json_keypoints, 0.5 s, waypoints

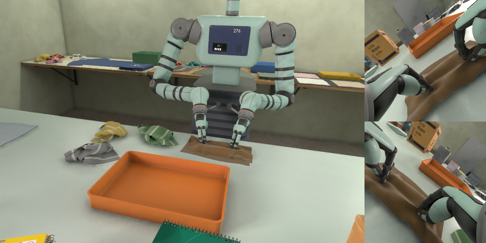R 378 -41 28, 6 20 -98, 100 0 7, 0, tips 13 35 103, 17 46 104, 4 47 104. L 378 78 28, 7 -21 -98, -100 0 -7, 0, tips 9 -44 103, 18 -39 104, 4 -51 105. Base. Camera 1283 77 470, -90 -22 -37, -25 97 3
{"right": {"points": [370.3, -65.5, 145.6, 368.0, -40.9, 27.7, 387.9, -40.9, 29.1], "thumb": [13.0, 34.7, 102.8], "index": [17.3, 46.3, 104.5], "middle": [4.1, 47.0, 104.0]}, "left": {"points": [369.4, 103.2, 144.8, 367.6, 78.2, 27.0, 387.5, 78.2, 28.4], "thumb": [9.4, -44.1, 102.8], "index": [18.0, -38.8, 104.4], "middle": [3.6, -51.5, 105.2]}, "base": [0.0, 0.0, 0.000]}

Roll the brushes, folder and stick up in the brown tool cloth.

{"right": {"points": [371.0, -65.7, 142.8, 368.3, -41.1, 25.0, 388.3, -41.1, 26.2], "thumb": [13.1, 36.6, 101.8], "index": [17.0, 44.0, 103.4], "middle": [4.1, 46.1, 104.1]}, "left": {"points": [370.1, 103.0, 142.6, 367.9, 78.0, 24.8, 387.9, 78.0, 26.1], "thumb": [13.1, -46.8, 101.7], "index": [17.2, -33.6, 102.3], "middle": [3.6, -48.7, 104.1]}, "base": [0.1, 0.1, 0.001]}
